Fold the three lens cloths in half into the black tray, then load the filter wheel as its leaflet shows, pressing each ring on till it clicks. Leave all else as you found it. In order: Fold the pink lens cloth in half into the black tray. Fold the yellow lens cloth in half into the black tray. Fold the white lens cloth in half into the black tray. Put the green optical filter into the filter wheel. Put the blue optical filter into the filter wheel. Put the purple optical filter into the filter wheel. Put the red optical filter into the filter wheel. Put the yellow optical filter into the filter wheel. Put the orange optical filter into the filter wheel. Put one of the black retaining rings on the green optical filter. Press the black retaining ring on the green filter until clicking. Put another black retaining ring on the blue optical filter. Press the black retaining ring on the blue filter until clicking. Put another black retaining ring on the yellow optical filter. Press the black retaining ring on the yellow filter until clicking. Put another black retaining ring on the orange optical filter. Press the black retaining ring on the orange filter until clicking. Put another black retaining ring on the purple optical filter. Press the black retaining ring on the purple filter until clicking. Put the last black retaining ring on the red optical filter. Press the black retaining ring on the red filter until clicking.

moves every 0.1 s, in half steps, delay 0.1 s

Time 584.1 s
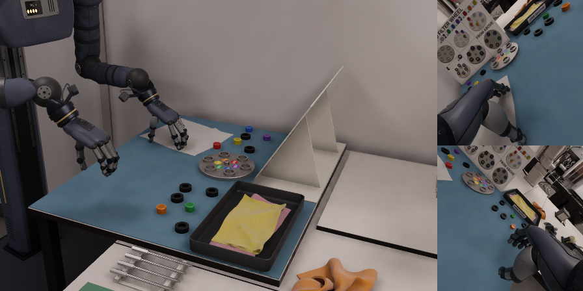C524 R428647528500600500599500483055t515512625i521581625m504582626r487583621l473584609e325594515 L461669616502600500411502546096t515510624i521397625m504396625r487396622l472397603e386626687

Lm503503502
hold
hold
L495504496m502503501e510500504
L495502496e518500510
L498496496e522500514
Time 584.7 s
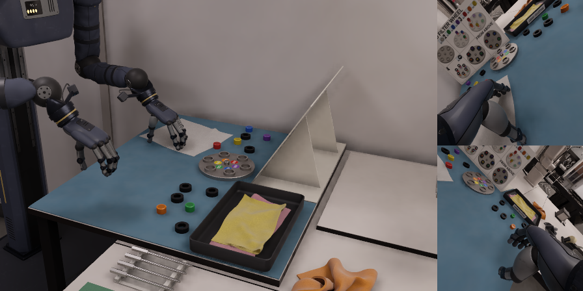C524 R428647528500600500599500483055t515512625i521581625m504582626r487583621l473584609e325594515 L461668615501600500411501546096t515510624i521397625m505396626r487396622l472397603e387626688

L498492499e524500515
L505488507500506503500e531496525
L510488516500510503500m499499499e539492537
L513492522499514502500m498498499
L514498523500518500500m498497499
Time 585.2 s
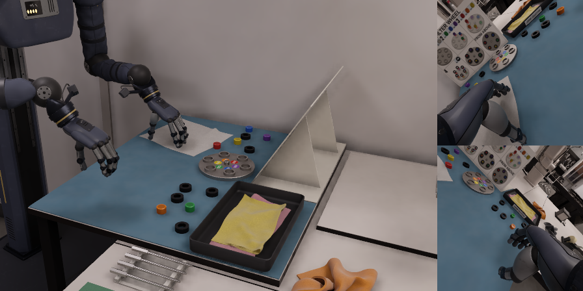C524 R428647528500600500599500483055t515512625i521581625m504582626r487583621l473584609e325594515 L462666618499600500415500552096t515510624i521397625m505398625r487396622l472397603e395624696

L511502518500516500500
L506506511500510500500
L503508505
L500508503500502500500
hold
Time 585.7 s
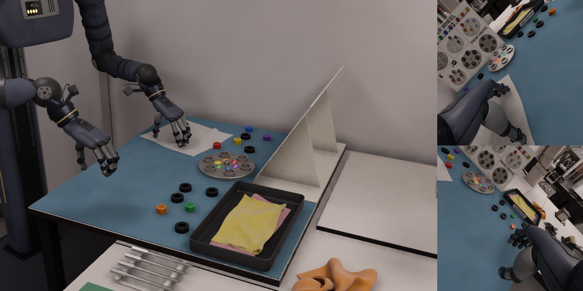C524 R428647528500600500599500483055t515512625i521581625m504582626r487583621l473584609e325594515 L464668621499600500419500559096t515510624i521397625m504396625r487396622l472397603e398623701

hold
hold
L500502500
L500504500
L500506500
L500506500
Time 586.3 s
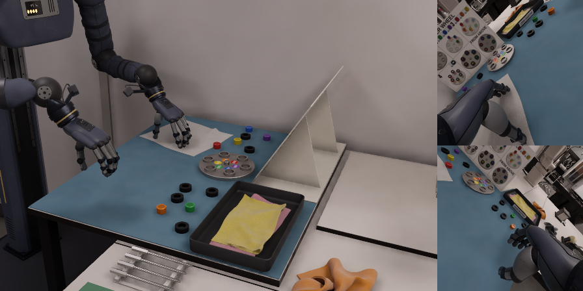C524 R428647528500600500599500483055t515512625i521581625m504582626r487583621l473584609e325594515 L464668621500600500419500559096t515510624i521397625m504396625r487396622l472397603e398623701

L500508500
hold
hold
hold
Lm500499501
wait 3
L497506500
hold
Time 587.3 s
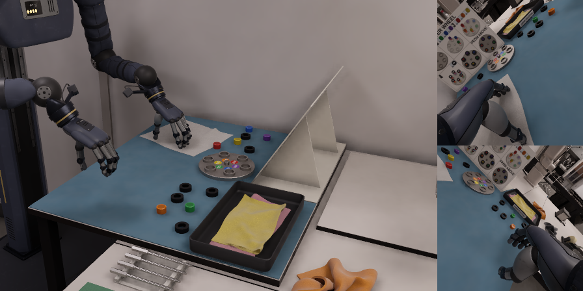C524 R428647528500600500599500483055t515512625i521581625m504582626r487583621l473584609e325595515 L463669620501600499419501559096t515510624i521397625m504396625r487396622l472397603e397623701

L496506499502498504500
L491506498
L487506497503498503500
L484504497502496501500
L483504493500496503500m502502501
L481506491500494503500m503503501
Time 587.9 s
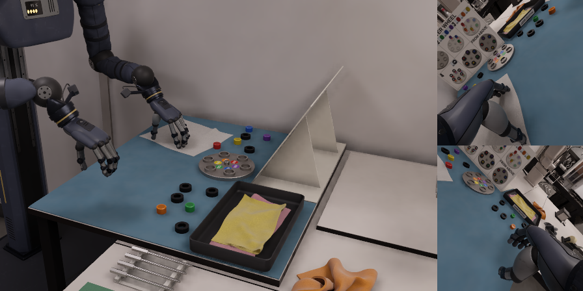C524 R428647528500600500599500483055t515512625i521581625m504582626r487583621l473584609e325595515 L461669620501600500418501557096t515510624i521397625m503393625r487396622l472397603e394623699

L481506488500494503500m503504501
L482506487502494504500m503505501
L485506484502494504500m503507501
L483506483500494503500
L483508483500494503500m503507501
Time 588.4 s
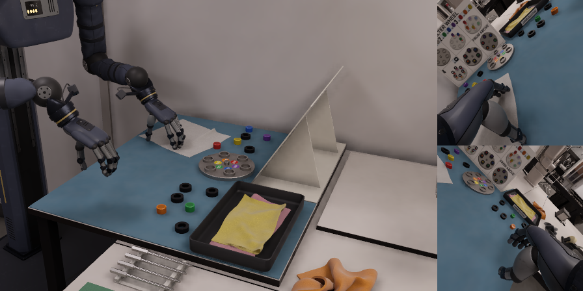C524 R428647528500600500599500483055t515512625i521581625m504582626r487583621l473584609e325594515 L458669617501600500414501551096t515510624i521397625m503393625r487396622l472397603e389625694

L486506485503496503500m503507501
L489506488
L492506493502500504500m503507502
hold
hold
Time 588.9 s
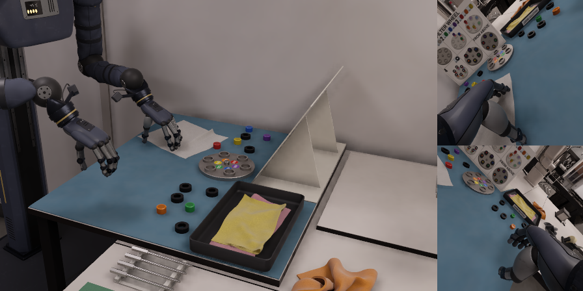C524 R428647528500600500599500483055t515512625i521581625m504582626r487583621l473584609e325594515 L456669614501600500412501548096t515510624i521397625m504396625r487396622l472397603e387625691

Lm503506501
hold
L496504499e515500508
L497498500500502503500e521498518
L497488503497502500500e521494524
L504484511497502497500e515492529
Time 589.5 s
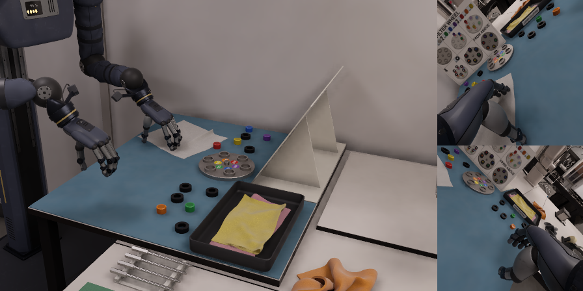C524 R428647528500600500599500483055t515512625i521581625m504582626r487583621l473584609e325595515 L456668614501600500412501548096t515510624i521397625m506400626r487396622l472397603e390625694

L510488522495502496500m498497499
L513494527495500496500m498495499
L515498529498500496500
L511502523m499498500
L509506514m499499500
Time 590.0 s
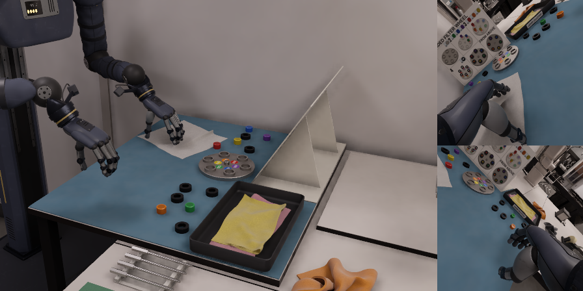C524 R428647528500600500599500483055t515512625i521581625m504582626r487583621l473584609e325594515 L459666621504600497413505549096t515510624i521397625m505397625r487396622l472397603e391622702

L505506507
L502506501
L500506500
hold
L500500500
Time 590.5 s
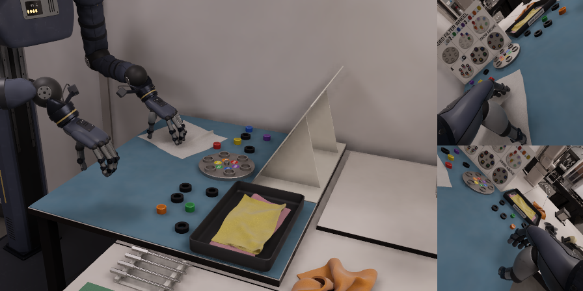C524 R428647528500600500599500483055t515512625i521581625m504582626r487583621l473584609e325594515 L460667621504600497413505549096t515510624i521397625m504396625r487396622l472397603e392622702

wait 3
L500502500
L500504500
L500504500
L500504500
L500504500
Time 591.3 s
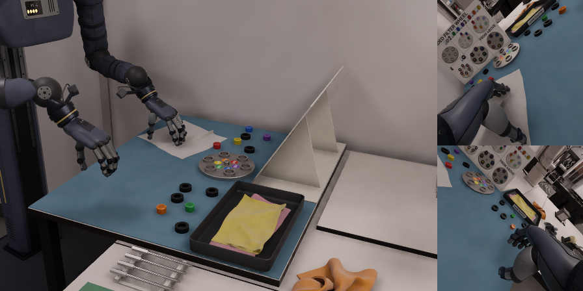C524 R428647528500600500599500483055t515512625i521581625m504582626r487583621l473584609e325594515 L460668621504600497413505549096t515510624i521397625m504396625r487396622l472397603e392622702

L500504500
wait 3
L498504499
L497504495
L495504493
L494504492
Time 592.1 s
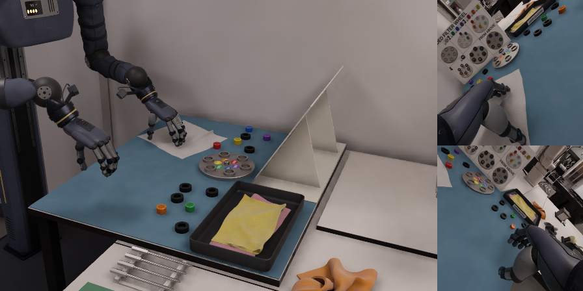C524 R428647528500600500599500483055t515512625i521581625m504582626r487583621l473584609e325594515 L460668621504600497413505549096t513510623i521397625m504396625r487396622l472397603e392623701

L494504489t503499500
L491504486t505499500
L488504484
L489504482t506498501
L489502479t506498501
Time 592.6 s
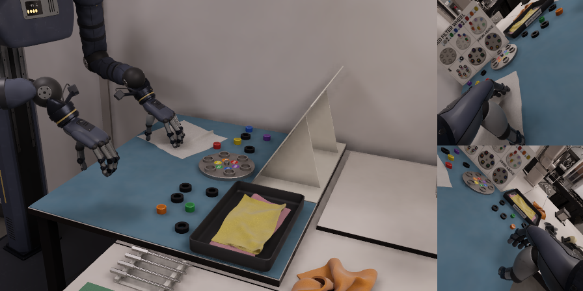C524 R428647528500600500599500483055t515512625i521581625m504582626r487583621l473584609e325594515 L458668618504600497413505549096t513510623i521397625m504396625r487396622l472397603e390624698

L490502481
L489502482t504497500
L487502481t503496501
L487502481
L489504479t504497501
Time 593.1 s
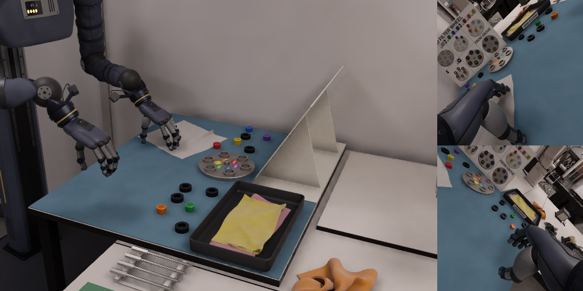C524 R428647528500600500599500483055t515512625i521581625m504582626r487583621l473584609e325594515 L455669613504600497413505549096t515509623i521397625m504396625r487396622l472397603e388625694

L490504481
L490502484
L491502486
L494502489
hold
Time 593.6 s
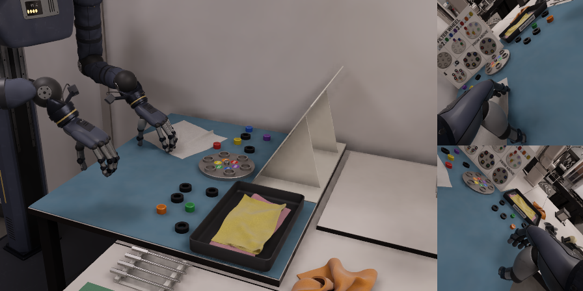C524 R428647528500600500599500483055t515512625i521581625m504582626r487583621l473584609e325594515 L453668609504600497413505549096t516508624i521397625m504396625r487396622l472397603e387625691

hold
hold
L500500500e505500507
L500496500e514498512
L503490503500506500500t502499500
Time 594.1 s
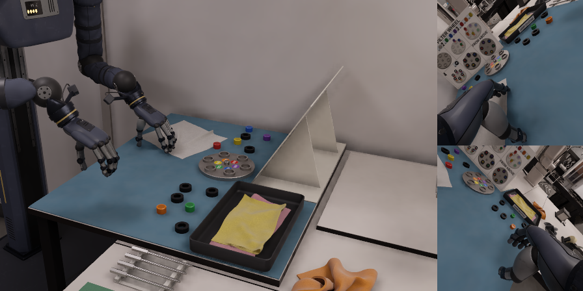C524 R428647528500600500599500483055t515512625i521581625m504582626r487583621l473584609e325594515 L453668608504600497413505549095t518507624i521397625m504396625r487396622l472397603e389625692

L508486507502514501500t499501500
L515488516502520501500t497503500
L521494524502522501500t497503500
L522500527502522501500t498502500
L520502526499522502500
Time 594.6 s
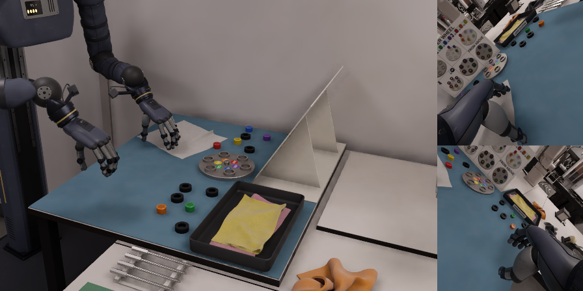C524 R428647528500600500599500483055t515512625i521581625m504582626r487583621l473584609e325594515 L456666613503600498423503563096t516510624i521397625m504396625r487396622l472397603e399623700

L515504519499522502500t499500500
L512506513500520500500
L506508508
L509508514
L500502500497500503500
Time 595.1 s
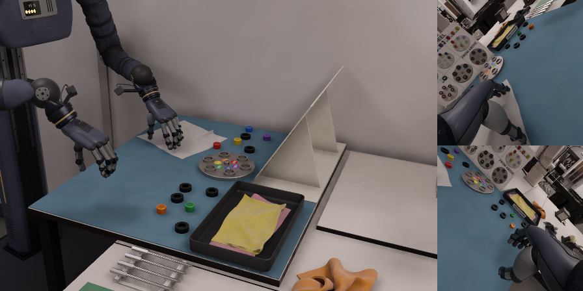C524 R428647527500600501599500483055t515512625i521581625m504582626r487583621l473584609e325594515 L458667615502600498431503572096t515510624i521397625m504396625r487396622l472397603e405620706

hold
hold
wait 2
L502502504
L502504504
L502508504
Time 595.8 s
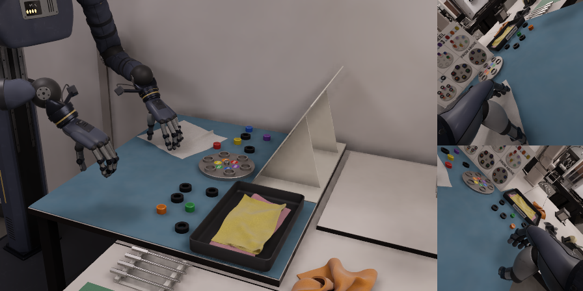C524 R428647528500600500599500483055t515512625i521581625m504582626r487583621l473584609e325594515 L458667614501600497431503572096t515510624i521397625m504396625r487396622l472397603e405620706

L502508504
L500508503
L500510503
L500510503
L500510503
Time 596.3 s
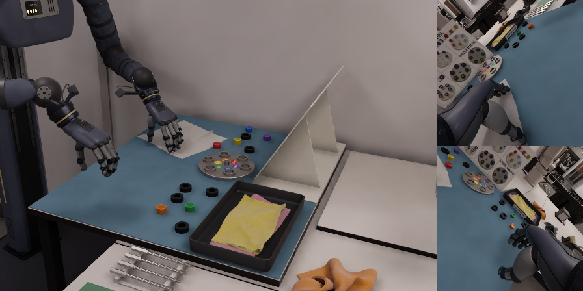C524 R428647528500600500599500483055t515512625i521581625m504582626r487583621l473584609e325594515 L458669614501600497431503572096t515510624i521397625m504396625r487396622l472397603e405620705

hold
L499510502
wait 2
L499508502
L499504502
L497498500t500499500
L497494500
hold
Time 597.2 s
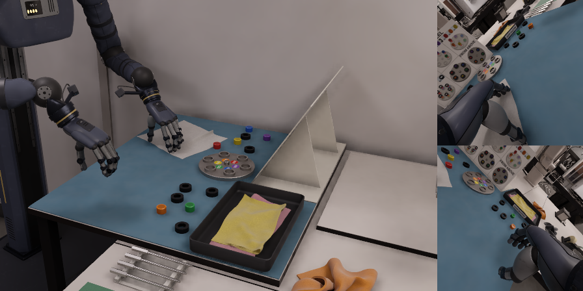C524 R428647528500600500599500483055t515512625i521581625m504582626r487583621l473584609e325594515 L458668614501600497431503572096t515509624i521397625m504396625r487396622l472397603e405620705

hold
hold
hold
L500498500e477508487
Le454516473
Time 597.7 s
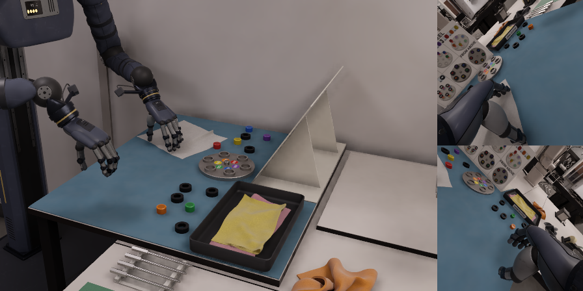C524 R428647528500600500599500483055t515512625i521581625m504582626r487583621l473584609e325594515 L458668614501600497431503572096t515509624i521397625m504396625r487396622l472397603e403621704

Le445518465
L498500499e446516461
Le460510470
hold
hold
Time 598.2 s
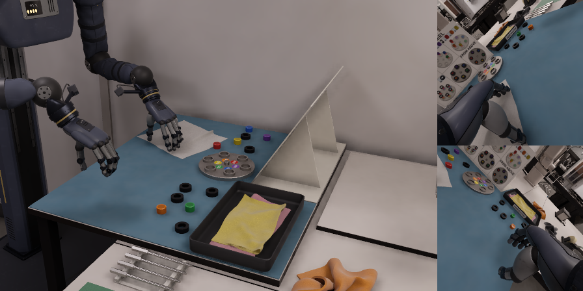C524 R428647528500600500599500483055t515512625i521581625m504582626r487583621l473584609e325594515 L458668614501600497431503572096t515509624i521397625m504396625r487396622l472397603e392624697

hold
hold
L500500500
L502498501501500498500
L502494501
L503494505503500500500
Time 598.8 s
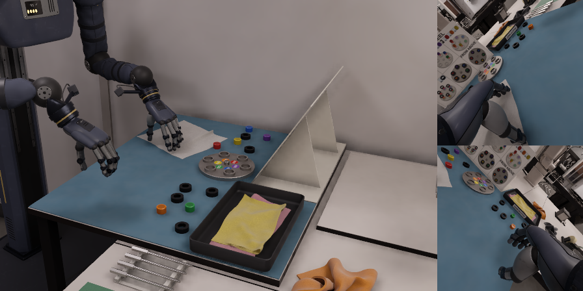C524 R428647528500600500599500483055t515512625i521581625m504582626r487583621l473584609e325594515 L458667614502600497431503572096t515509624i521397625m504396625r487396622l472397603e392624697

L506496511
L508500512501502498500
L508502509
L505504507500500500500
L502504504
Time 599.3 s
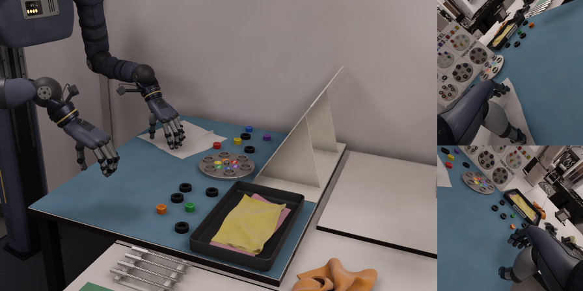C524 R428647528500600500599500483055t515512625i521581625m504582626r487583621l473584609e325594515 L460667617502600498431503573096t515509624i521397625m504396625r487396622l472397603e394623699

L499504502
hold
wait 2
L500502500
L501504498
L501506498
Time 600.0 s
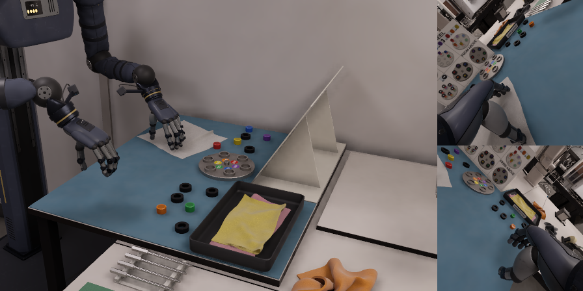C524 R428647528500600500599500483055t515512625i521581625m504582626r487583621l473584609e325594515 L459668617502600498431503573096t515509624i521397625m504396625r487396622l472397603e394623699

L500508500
L499508502
L499510502
hold
L499508502
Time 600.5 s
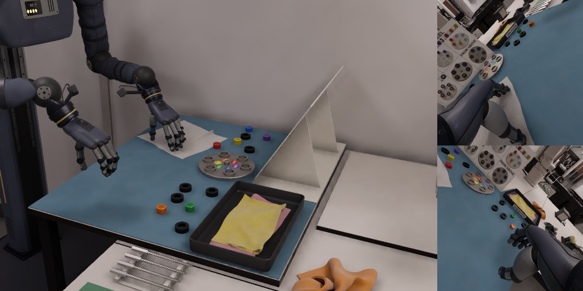C524 R428647528500600500599500483055t515512625i521581625m504582626r487583621l473584609e325594515 L460669616502600499431502573096t515510623i521397625m504396625r487396622l472397603e394624698

hold
R502500501
hold
Lt501499500
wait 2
L499506502t501498500
Lt502496501
L499506502499500502500t502495501
hold
L498508499
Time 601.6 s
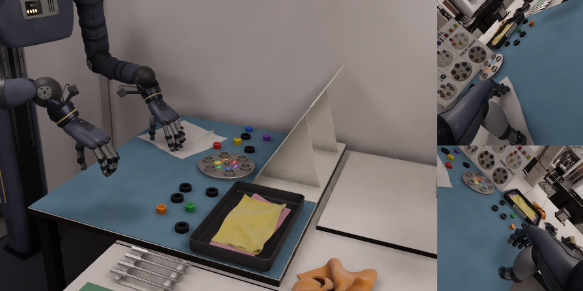C524 R428647528500600500599500483055t515512625i521581625m504582626r487583621l473584609e325595515 L459669616501600498431502573096t515510623i521397625m504396625r487396622l472397603e394624698

L497508497t502496501m501501500
L497508495500498500500
L494506492
L491506489499498502500t503496501
L491506486499496502500t504496501
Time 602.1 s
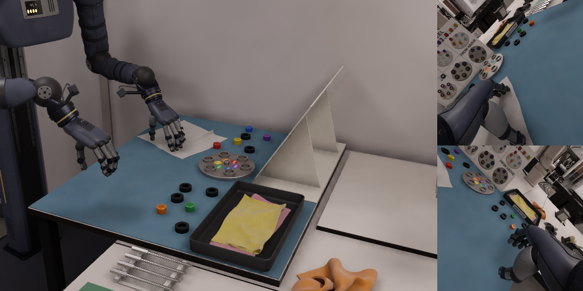C524 R428647528500600500599500483055t515512625i521581625m504582626r487583621l473584609e325595515 L459669616502600499431502572096t513509623i521397625m504396625r487396622l472397603e393624697

L491508486
L488508487500496500500
L488508484t505497501
L486506482499496502500m502500501
L486508482t506497501
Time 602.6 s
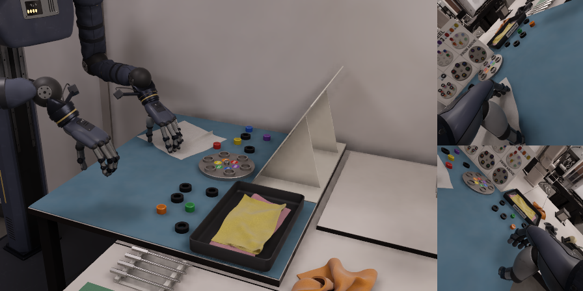C524 R428647528500600500599500483055t515512625i521581625m504582626r487583621l473584609e325595515 L457669613502600499428502570096t513509623i521397625m503397625r487396622l472397603e390625693

L486508482500498503500t506497501
L486508485502498501500t507497501
L489508488t506498501
L492508493499498502500
hold
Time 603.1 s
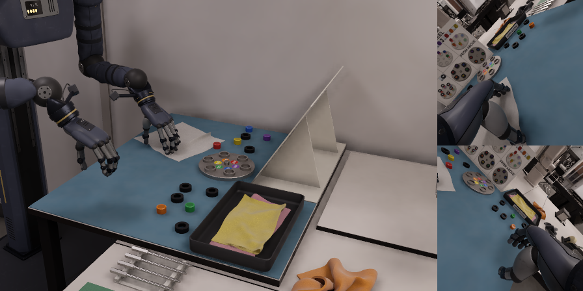C524 R428647528500600500599500483055t515512625i521581625m504582626r487583621l473584609e325595515 L455669610502600499427502568096t515508623i521397625m504396625r487396622l472397603e388625690

hold
L494504498e506500505
L494500498e512500511
L497494497t505498500e516498512
L498488499t502499500m501501500e516496512
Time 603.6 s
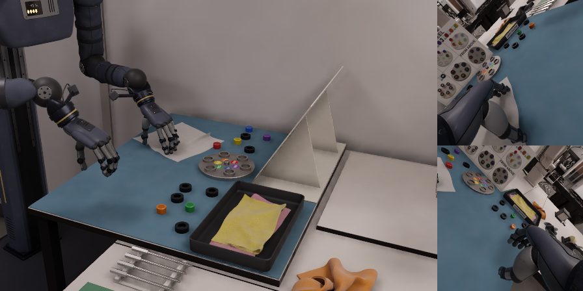C524 R428647528500600500599500483055t515512625i521581625m504582626r487583621l473584609e325595515 L455668609502600499426502568096t519507624i521397625m505396626r487396622l472397603e390625692

L502488501t496503500m500500499
Lt495504500m499500500
hold
Lm499500500
Lt499494501i500503501m499504500r500504500l500503502
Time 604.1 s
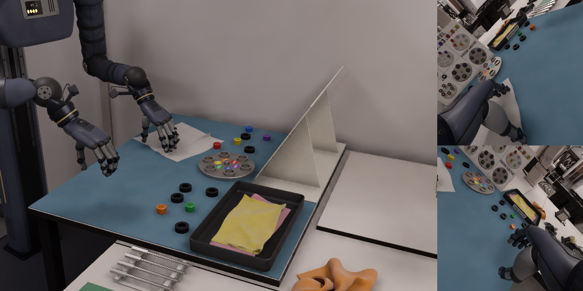C524 R428647528500600500599500483055t515512625i521581625m504582626r487583621l473584609e325594515 L455667609502600498426502568096t516510624i521397625m505396626r487396622l472397603e392625693

Lt499486501i500511501m500511500r500512500l501509504e507500504
L499498502502498501500i500510500m500512500r500512500e513498509
L499496504t500490500i500509499m500511500r500512500l500507503e515498510
L499496504502496501500t500491499i500508499m500512500r500511500l500510502e511498509
L496496505500494503500t500501500i500499500m500501500r500504500l500506502e503500505
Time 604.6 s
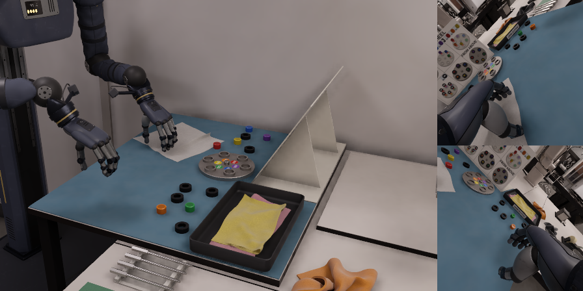C524 R428647528500600500599500483055t515512625i521581625m504582626r487583621l473584609e325595515 L455666610501600499426501567070t515495625i521410625m504411626r487411622l472407608e394625695

L495496506500494503500t500495500i500503500m500501500r500504500l500505501
L495498509502494501500t500497500i500504500m500504500l500503500
L494498510502492501500t500497500i500504500m500505500
L491498513503492503500t500498500i500505500r500501500
L490498515502492504500t500497500i500502500
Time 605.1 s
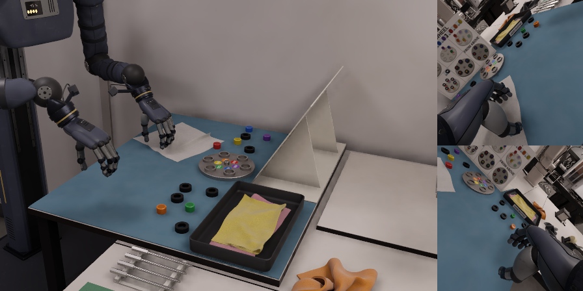C524 R428647528500600500599500483055t515512625i521581625m504582626r487583621l473584609e325595515 L453665612499600500421499562059t515490625i521415626m504417626r487417622l473416609e392625695

L488500516503492505500t500499500i500502500e492498506
L488502516505492504500t500497500i500501500m500502500e498496511
L489502512503494503500t500500499m500501500
L492502509502494504500
L495502506t500501500e500500506
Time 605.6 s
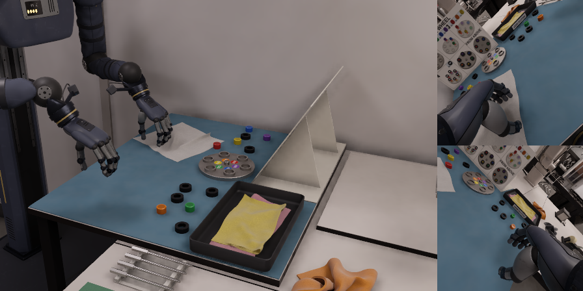C524 R428647528500600500599500483055t515512625i521581625m504582626r487583621l473584609e325595515 L450666616495600502417495556054t515487624i521418626m504419626r487417622l473416609e390624697

L495502503502498501500e508498509
L496504502e508498507
L499506502e503498503
Le499500502
hold
